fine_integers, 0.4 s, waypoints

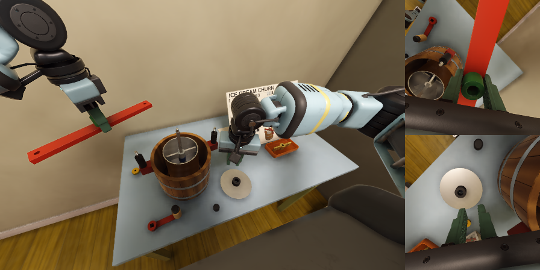R 423 -206 152, 0 0 -100, 43 91 0, 20. L 542 147 315, 0 0 -100, 86 51 0, 32. Base. Head -18 45. Camera 201 -25 548, 67 -21 -71, -30 -95 0
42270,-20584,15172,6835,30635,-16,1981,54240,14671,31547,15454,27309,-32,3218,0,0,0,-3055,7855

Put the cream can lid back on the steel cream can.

40314,-23372,6876,-59,31376,-109,1981,54231,14674,31599,15458,27318,-25,24,13,5,2,-3048,7850
